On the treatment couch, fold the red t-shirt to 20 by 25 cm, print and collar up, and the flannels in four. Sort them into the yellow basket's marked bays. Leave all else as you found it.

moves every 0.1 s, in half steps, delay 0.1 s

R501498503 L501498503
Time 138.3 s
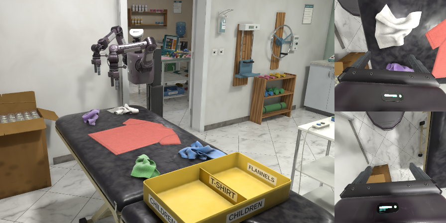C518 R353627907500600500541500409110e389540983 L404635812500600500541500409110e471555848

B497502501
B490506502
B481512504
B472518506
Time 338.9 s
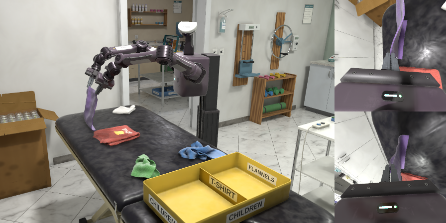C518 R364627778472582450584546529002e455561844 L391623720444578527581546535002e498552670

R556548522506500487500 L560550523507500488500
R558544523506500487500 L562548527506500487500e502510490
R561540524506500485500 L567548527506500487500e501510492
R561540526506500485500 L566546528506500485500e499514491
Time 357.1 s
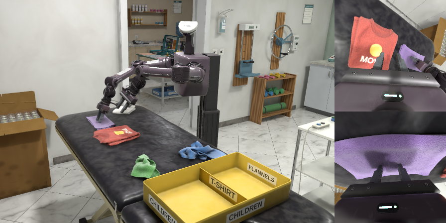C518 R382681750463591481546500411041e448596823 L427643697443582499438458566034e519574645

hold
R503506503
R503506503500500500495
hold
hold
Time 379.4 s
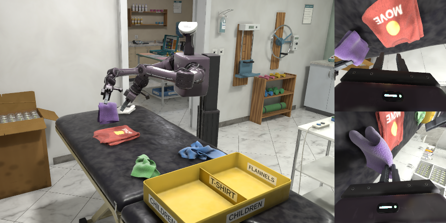C518 R398646740497555416529420447008e456608850 L432640694443582500501500400034e524581642

R499510513499498502500
R493522525
R484524543
R476520557
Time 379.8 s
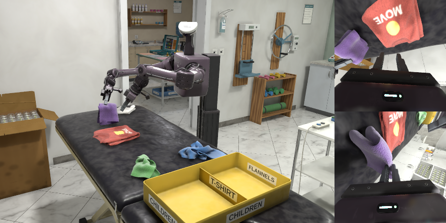C518 R397649742497555416530421447008e456609851 L432640694443582500501501400034e524581642

R471514562
R467512562
R467514562
R469520561
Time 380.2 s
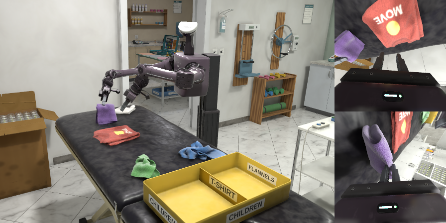C518 R390653755497554416530420447008e457608854 L432640694443582500501500400034e524581642

R470526559
R471528557
R472530555
R473532554
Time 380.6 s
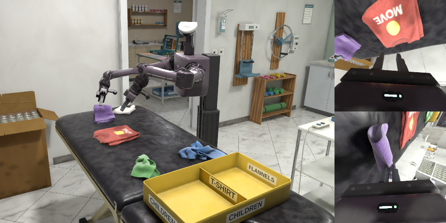C518 R383659768497554416530420447008e456606853 L432640694443582500501500400034e524581642

R473536552e482486462
R473538552
R473538552504500502500
R475538552507500503500
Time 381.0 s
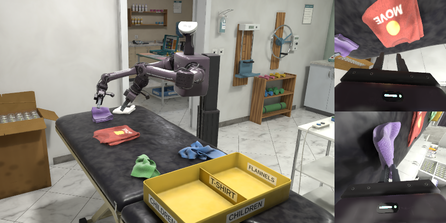C518 R376667780497554416530420448008e453604846 L432640694443582500501500400034e524581642

R476530551508500506500
R478524547508502506500
R483518539508502506500
R490514528507500505500e500514485
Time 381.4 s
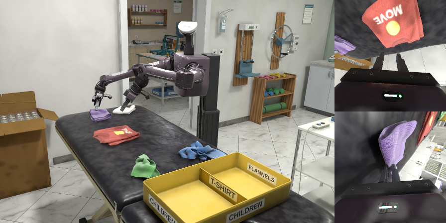C518 R370675791496559419532424443008e450605835 L432640694443582500501500400034e524581642

R498506514
hold
R506498502
R506498501502500501500
